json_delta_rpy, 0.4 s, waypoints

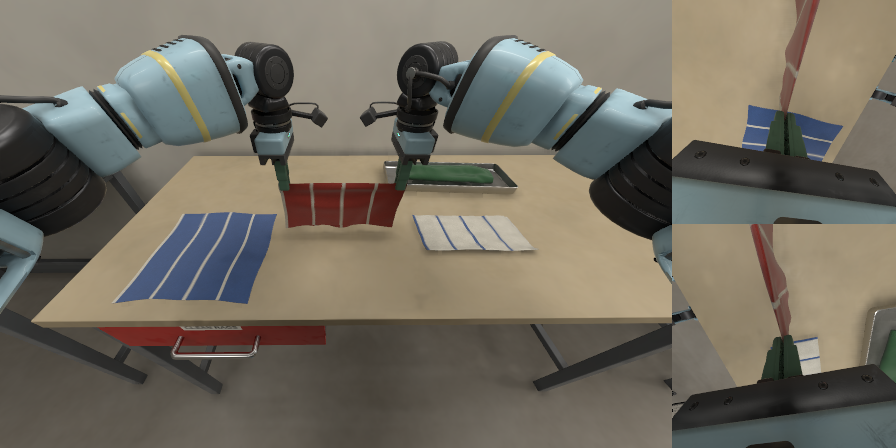R 629 -142 1015, 0 1 -100, 100 0 0, 2. L 631 113 1014, 0 0 -100, -100 1 0, 3. Base. Head 0 43. Camera 207 0 1287, 73 0 -68, 0 -100 0

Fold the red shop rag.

{"right": {"position": {"x": 3.3, "y": -0.9, "z": 0.8}, "rotation": {"roll": -0.3, "pitch": -0.2, "yaw": 0.0}, "grip": 0.00}, "left": {"position": {"x": 3.3, "y": 0.7, "z": 1.5}, "rotation": {"roll": 0.3, "pitch": -0.2, "yaw": 0.0}, "grip": 0.05}, "base": {"forward": 0.0, "left": -0.1, "turn_left": 0.0}, "head": {"pan": 0.0, "tilt": 0.1}}
